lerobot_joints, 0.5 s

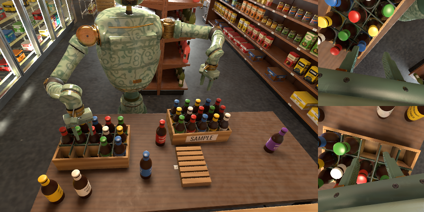R joints 24 45 -11 109 93 -127 61, 451 -371 237, 23 2 -97, 10 -99 1, 52. L joints 88 69 -87 114 122 -109 -5, 402 341 312, 0 0 -100, -100 -10 0, 52. Torso joints 435. Base. Camera 1049 -310 898, -66 35 -66, 42 90 6
{"right_j1.pos": 23.8, "right_j2.pos": 45.4, "right_j3.pos": -11.4, "right_j4.pos": 108.9, "right_j5.pos": 93.1, "right_j6.pos": -127.0, "right_j7.pos": 61.2, "right_grip.pos": 47, "left_j1.pos": 88.0, "left_j2.pos": 69.4, "left_j3.pos": -86.6, "left_j4.pos": 114.5, "left_j5.pos": 122.3, "left_j6.pos": -108.6, "left_j7.pos": -4.6, "left_grip.pos": 47, "t1.pos": 434.9, "forward.pos": 0.0, "left.pos": 0.0, "turn_left.pos": 0.0}

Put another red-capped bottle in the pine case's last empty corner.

{"right_j1.pos": 37.3, "right_j2.pos": 35.2, "right_j3.pos": -31.6, "right_j4.pos": 109.0, "right_j5.pos": 97.8, "right_j6.pos": -138.1, "right_j7.pos": 85.5, "right_grip.pos": 47, "left_j1.pos": 88.0, "left_j2.pos": 69.4, "left_j3.pos": -86.6, "left_j4.pos": 114.5, "left_j5.pos": 122.3, "left_j6.pos": -108.5, "left_j7.pos": -4.6, "left_grip.pos": 47, "t1.pos": 435.0, "forward.pos": 0.0, "left.pos": -0.1, "turn_left.pos": 0.0}
